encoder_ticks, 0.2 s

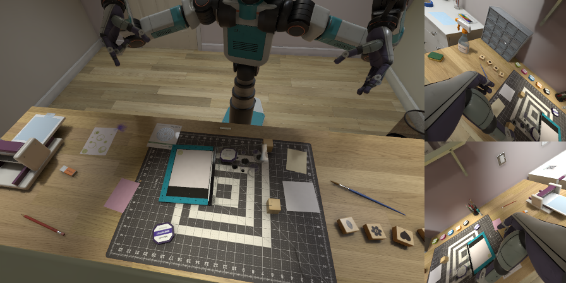R joints 64 61 -11 117 82 -89 95, 527 -250 1101, 22 81 -55, 85 -44 -30, 65, tips 15 -10 122, 16 103 119, 7 36 87, -9 31 79, -19 32 72. L joints -23 68 77 139 86 -90 116, 386 374 1055, 58 -62 -53, -46 -79 41, 93, tips 15 10 122, 20 -103 119, 4 -95 124, -13 -100 121, -28 -100 99. Torso joints 265. Camera 970 178 1403, -55 -23 -80, -34 94 -3
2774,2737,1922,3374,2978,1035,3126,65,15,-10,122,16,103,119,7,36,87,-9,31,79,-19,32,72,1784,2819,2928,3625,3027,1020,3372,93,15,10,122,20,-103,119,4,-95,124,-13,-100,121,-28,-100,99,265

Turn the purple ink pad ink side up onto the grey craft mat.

2773,2737,1922,3373,2977,1036,3125,65,15,-10,122,16,103,119,6,37,88,-9,31,78,-18,33,71,1783,2819,2927,3625,3026,1021,3372,68,15,10,122,17,-103,119,5,-40,95,-11,-40,96,-22,-47,92,265
